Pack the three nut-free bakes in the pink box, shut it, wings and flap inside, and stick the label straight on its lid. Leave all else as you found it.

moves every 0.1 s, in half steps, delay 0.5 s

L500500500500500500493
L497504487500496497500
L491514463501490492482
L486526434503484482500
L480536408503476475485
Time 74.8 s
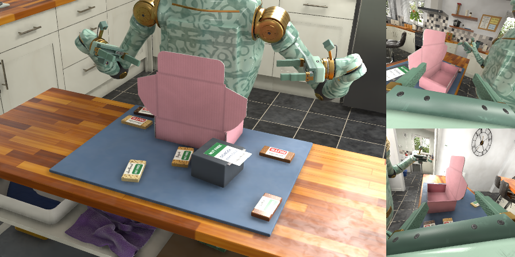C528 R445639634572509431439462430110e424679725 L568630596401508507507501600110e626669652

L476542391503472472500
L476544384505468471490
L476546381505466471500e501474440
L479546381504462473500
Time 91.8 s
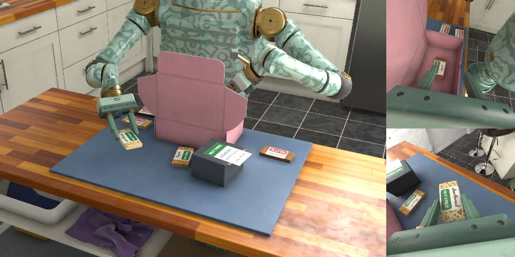C528 R452669559536560428412497453050e415659662 L524656600434570528541502591062e621649610

R530470620502478499500
R557474609502478499500
R587486573503476500500
R613498535506476501500e521518447
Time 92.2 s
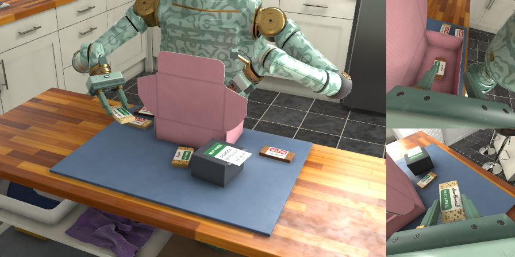C528 R444660583545562436421495439050e400655679 L524656600434570528541502591062e621648610

R626508504507476502500e540526409
R628512487507476502500
R629512481505476503500
R626512481505478503500
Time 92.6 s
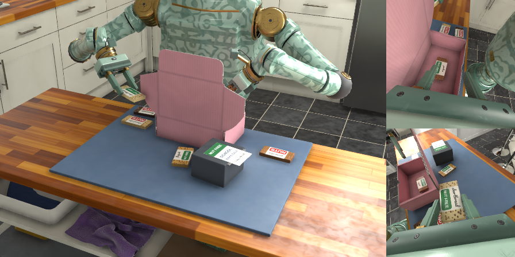C528 R452654606554563443430495428050e393650695 L524656600434570528541502591062e621648610

R620512480505478503500
R610512483504480502500
R588508488504484502500
R559504491503490500500
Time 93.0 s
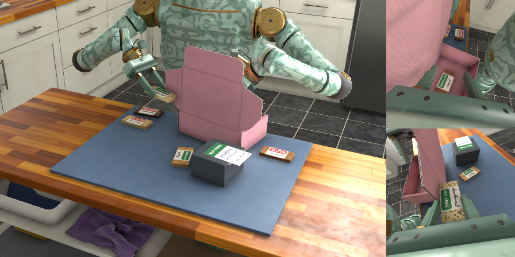C528 R478656606561566456444497417050e400654680 L524656600435570528541502591062e621648609

R529502497
R510500500
hold
hold
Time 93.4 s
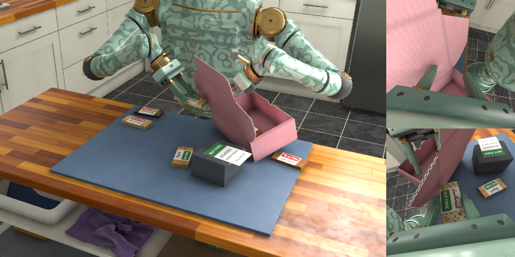C528 R502659602565569469457499410050e414654660 L524656600435570528541501591061e621648610

hold
L512500498
L523500497
L530500496
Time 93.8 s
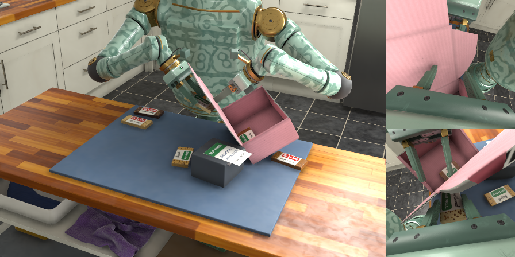C528 R508660601566570471460500408050e419654654 L524656600435570528541502591062e621648610

L530498496
L529498497
L529500497500498500500
L529500497
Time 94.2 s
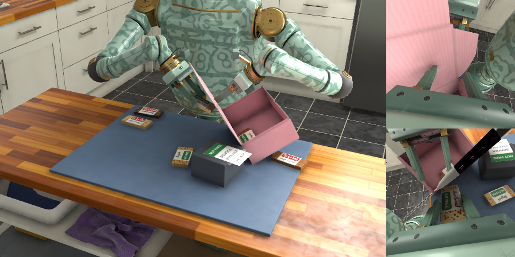C528 R508660601566570471460500408050e419654654 L526656600435570528541502591062e621648610

L529500497500500500500
L530500496
L530500496
L529500497
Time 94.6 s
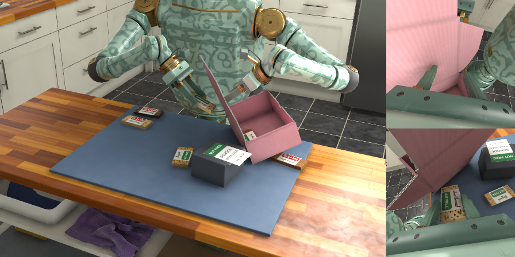C528 R508660601566570471460500408050e419654654 L532656599434570528541502591062e627645614

L529500497e518486519
L530500496
L530500496
L529498497500502500500
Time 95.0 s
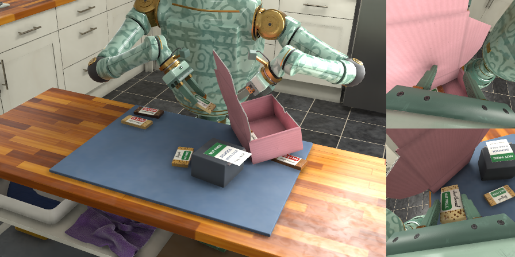C528 R508660601566569471460500408050e419654654 L538656598434570528541502591062e633640618

L530500499499506498500
L532500502499512498500
L538500503497520497495
L545500508496534495500
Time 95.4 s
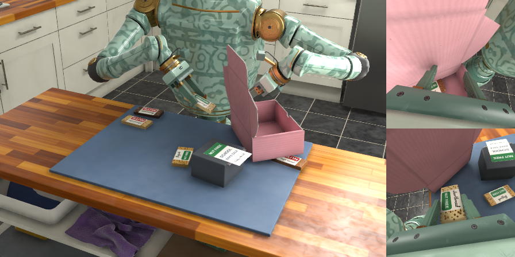C528 R508660601566570471460500408050e419654654 L544656597434570528541502591062e637637622

L552500510493548495496
L554500510492554493500
L559500509491556492496
L559500509491556492500
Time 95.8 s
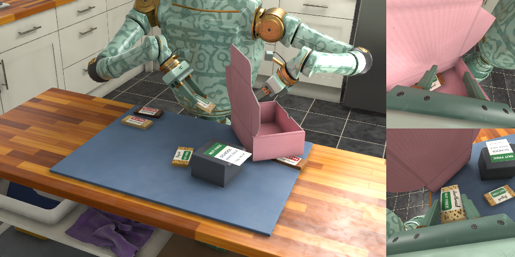C528 R508660601566570471460500408050e419654654 L551656597436570532546502589061e640633625

L559500509492556493496
L556500509494556492500
R500498503 L552500507494552492500
L539500504495540494500
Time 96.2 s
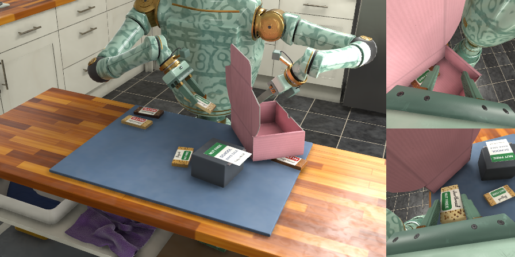C528 R508660601566570471460500408050e419654654 L562656598453575547573503568048e640623623

L528502503495526497500
L515502503497514497500
L505500503499506498500
hold
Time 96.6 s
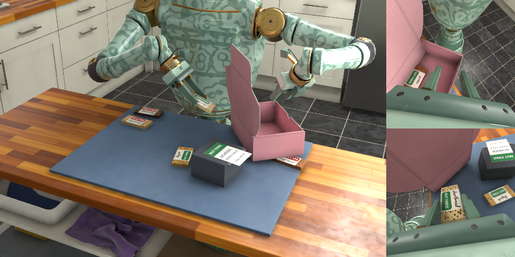C528 R508660601566570471460500408050e419654654 L574656600478579557594502535044e638623619

hold
R476502496499506498500e489512519
R450506492497512497500
R424510489496518495500
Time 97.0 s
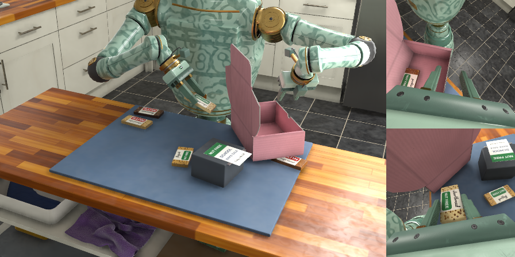C528 R508660602566570471460500408050e419654654 L579656600489581558598500519044e638622617

R410512488495522494500
R403514485495524494500
R403514485496524495500
R402514484495526497500
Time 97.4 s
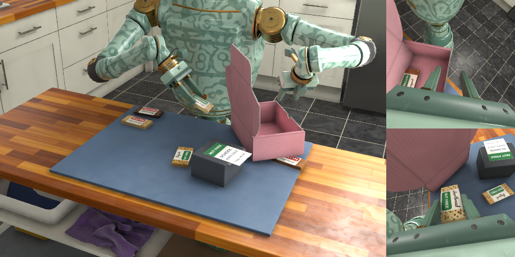C528 R504660601565569469457500410050e418655655 L579656600489581558598500518044e638622617

R403514485495526497500
R402514487495524494500
R402514487495524494500e482508561
R401514485496524495500
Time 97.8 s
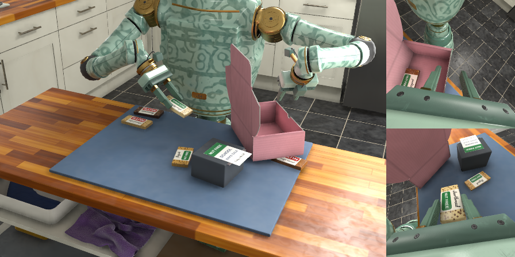C528 R486663598562565457444499417050e409658668 L579656600489581558598500518044e638622617

R403514485496524495500
R405516484495524494500
R411524485495524494500
R436544485496518498500
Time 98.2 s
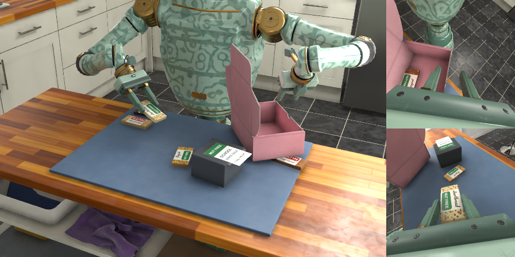C528 R465666595556561444430499429050e402659683 L579656600489581558598500518044e638622617

R467564485497510500500
R490564488
R499552493500502500500
R502538496 L500498500
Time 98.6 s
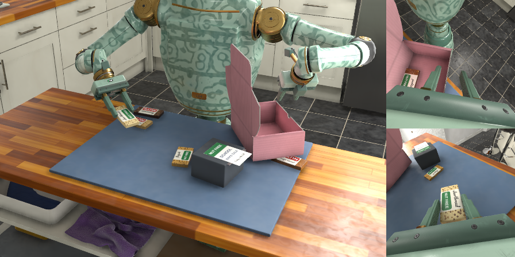C528 R444670592547557433418500442050e399660694 L579656600489581558598500518044e638622617

R503530500500500500514
R501516502
R501506502
hold
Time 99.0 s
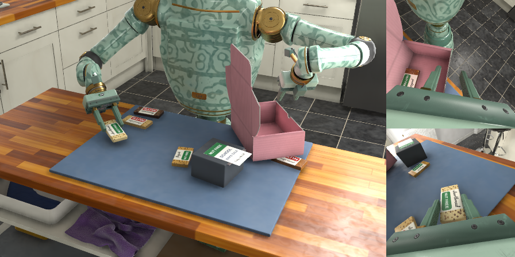C528 R438682589543556429415500448050e402664698 L579656600489581558598500518044e638622617

hold
hold
R498496501
R497480505
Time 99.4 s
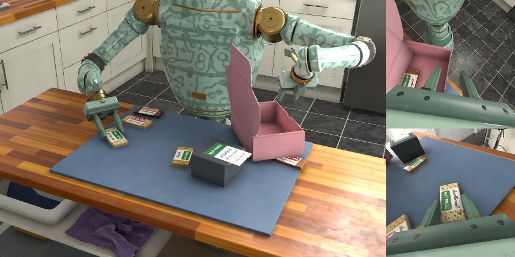C528 R438687589543556429415500448050e403666699 L579656600489581558598500518044e637622617

R493458511
R491438518e482478507
R488428520e478474508
R489438519e481476505
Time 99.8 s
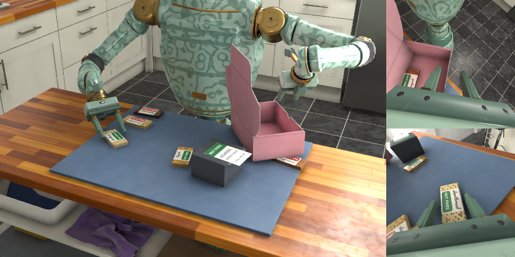C528 R438687589543556429415500448064e404666699 L579656600489581558598500518044e637622617

R493456513
R497476505
hold
hold
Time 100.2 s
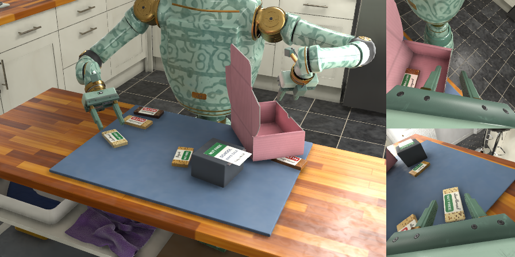C528 R436677591543556429415500448064e401663699 L579656600489581558598500518044e637622617

hold
hold
L498500501 B499501500
L497500500 B498502499
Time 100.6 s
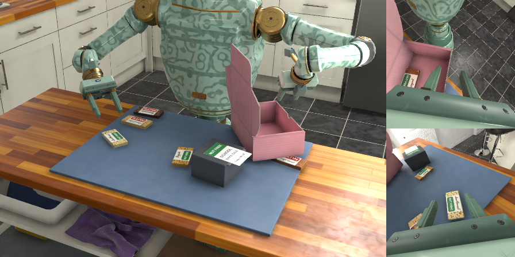C528 R435669594543556429415500448064e398659700 L579656600489581558598500518044e637622617

L496500501 B498503498
R501498502 L494498499 B497504498
L490500498500498500500 B496505497
L489500499 B495506497
L487500500 B494508496
L486498498500498500500 B493509496
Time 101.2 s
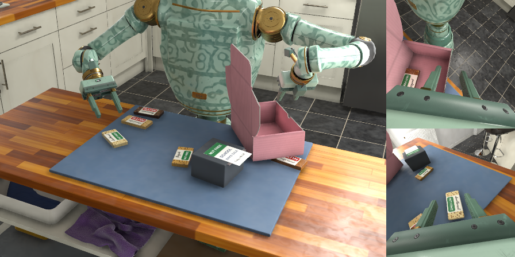C528 R435670594543556429415500448064e398659701 L579656600489581558598500518044e638622617

L487498497 B493509495
L486498498500498500500 B493509495
L482500497500498500500 B492510495
L482500497 B491511495
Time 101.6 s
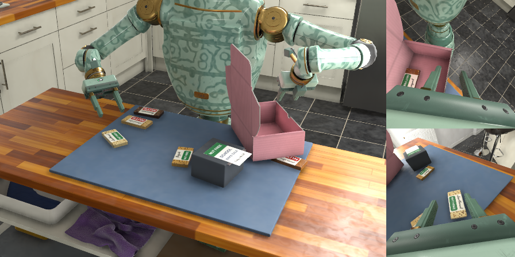C528 R437669595543556429414500449064e401659702 L579656600489581558598500518044e638624616

L480500498500498500500 B490512494
L480498498500496500500 B490513493
L479500496 B490513493
L479500496500498500500 B490513493
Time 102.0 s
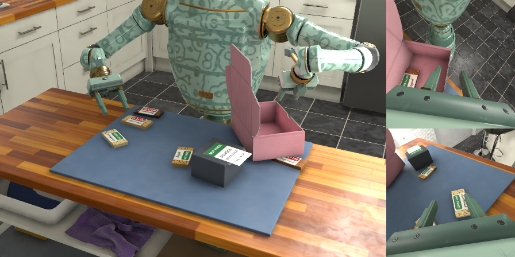C528 R440669598542556428414500450064e405659705 L579656600489581558598500518044e640626613

L476500496500496500500 B490513493
L478498498 B489514493
L478498498 B489514493
L478498498498498501500 B489514493
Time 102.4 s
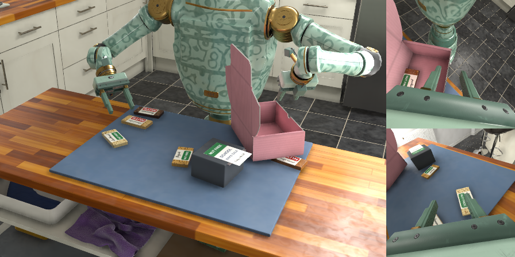C528 R445669601540556427413500451064e412659709 L579656600490581558598500518044e641629610

L476500496498496501500e481520489 B490514493
L478500495500496500500e480520491 B490513494
L479500496 B490513494
L479498496500498500500 B489513494
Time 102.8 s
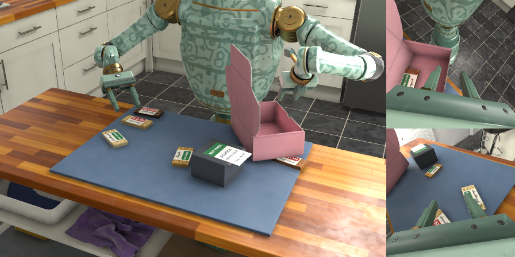C528 R449669604539556427412500453064e419659713 L579656600490581558598499518044e643631607

L479500496500496500500 B490513493
L480500498 B490512493
L480500498 B491511494
L482498497500498500500 B492511495
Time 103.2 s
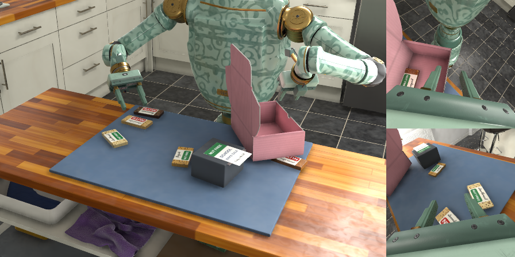C528 R454669608537556426411500455064e426659717 L580656600489581558598500519044e644635604

L483498498 B492510495
L485500497500498500500 B493509495
L486500498498498501500 B493508496
L486498498498498501500 B494508496
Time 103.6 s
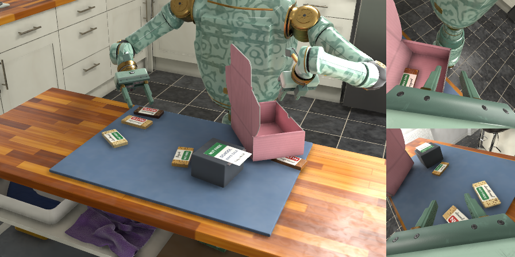C528 R459669611536556425410500457064e433659721 L580656600489581558598500519044e645637602

L489500499 B495507497
L493500498500498500500 B496506497
L493500498 B496504498
L494498499 B497503498
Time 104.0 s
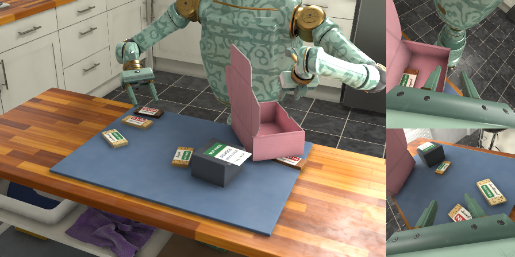C528 R463669613535556425409500458064e438659724 L580656600490581558598499518044e645638600

L497498503 B498502499
L498500501 B499502499
hold
hold
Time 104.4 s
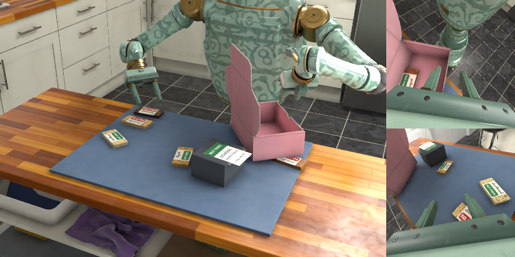C528 R466669615534556424409500459064e442659725 L580656600489581558598500519044e646639599

hold
R511500481500502500500 L496508498504500499500
R525504457501504502506 L492516493509498495500
R537508431503506500500 L490524488512498496500e488496492
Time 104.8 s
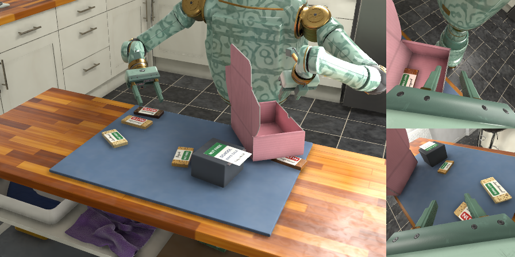C528 R467669616534556424409500459064e444659726 L580656600489581558598500518044e646639599

R545508412504508502504 L490528488512498496500e488492492
R553508403504508502500 L492528491510498497500e491496495
R555508399504510502504 L495526494506500498500e493502498
R556510398504510502500 L499526498e500504500
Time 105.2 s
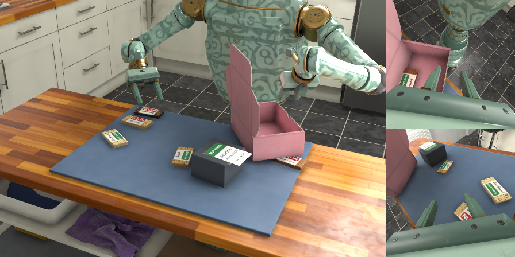C528 R468669614533556424408500460064e444659725 L580657600490580558598499518044e646639598

R555508396503510503505 L502526499e505504503
R553508403501508502500 L503528497500498500500e505502503
R549508411503508500500e552480417 L502528499e505502503
R538506433503508500500e534474437 L501522502e504500502
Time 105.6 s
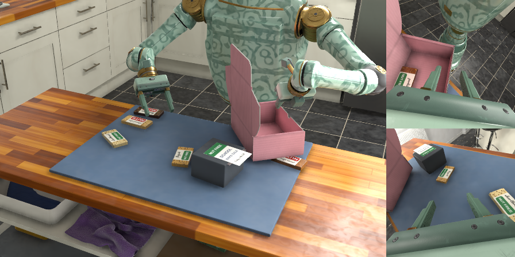C528 R476672597530558424407500464074e449662706 L578662598491575565598494519044e643639597

R523504456501506502500e523478458 L503518500500500500460
R511500478 L502510499500500500460
L500502500500500500469
hold
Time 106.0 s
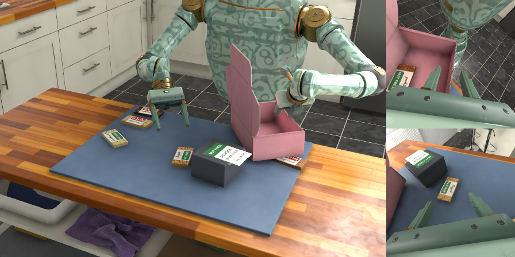C528 R488674576524560424405500470083e460662685 L578668597492575566598494519044e643639597

hold
hold
hold
hold
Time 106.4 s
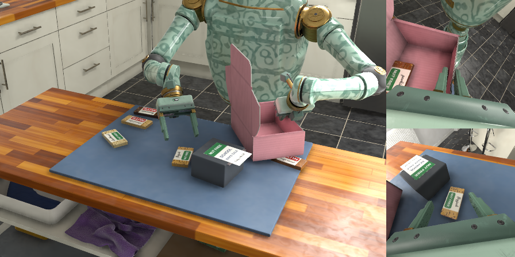C528 R494675565521562424404500473083e466658675 L578672597492575566598494520002e644639598

hold
hold
L500498503
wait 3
R502516493
R505534483
R508548475 L501500502
R507550474
R505546481
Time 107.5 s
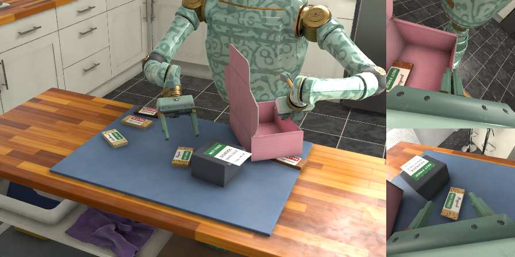C528 R494675565521562424404500473083e466658675 L578672597491574566598494520003e644639598

R504534489
R502518496
hold
hold
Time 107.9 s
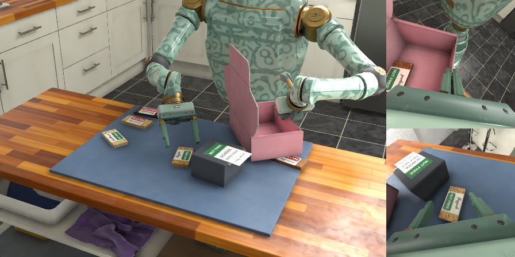C528 R494681562521562424404500473083e470659673 L578672597491574566598494520003e644639598

R500500500500500500497
hold
hold
R501500502500500500497
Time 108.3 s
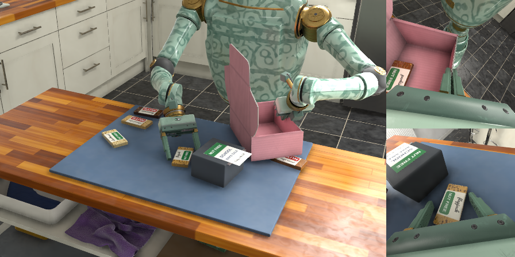C528 R495689559521562424404500473083e474660672 L578672597491574566598494520003e644640598

hold
R498500501500500500497
hold
R500500500501500502497
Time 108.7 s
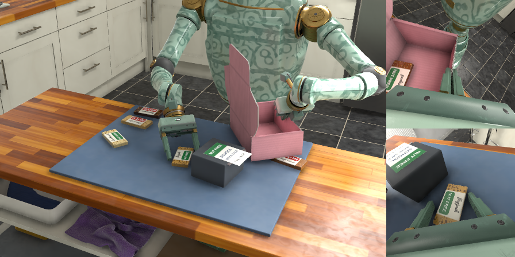C528 R495689558521561424404500473080e474660671 L578672597491574566598494520003e644640598

hold
R501500502500500500497
hold
R500500500498500501497
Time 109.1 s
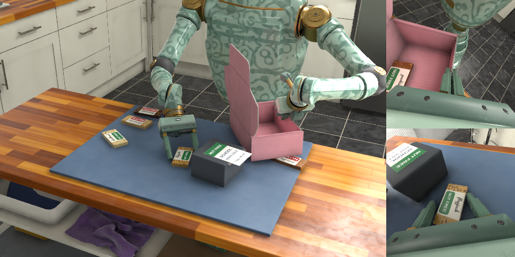C528 R495689559522561424404501473074e474660672 L578672597491574566598494520003e644640598

hold
R500500500500500500497
hold
R500500500500500500497
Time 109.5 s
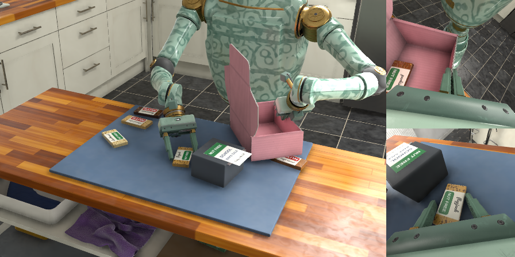C528 R495689559521562424404501473068e474660671 L578672597491574566598494520003e644640598

hold
R501500502501500502497
hold
R500500500500498500497
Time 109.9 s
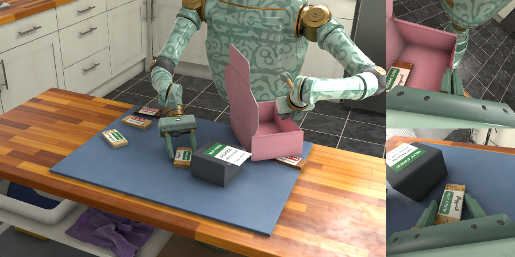C528 R495689558521561424404500473063e474660672 L578672597491574566598494520003e644640598

hold
R498500501500500500497
hold
R501500502498500501497
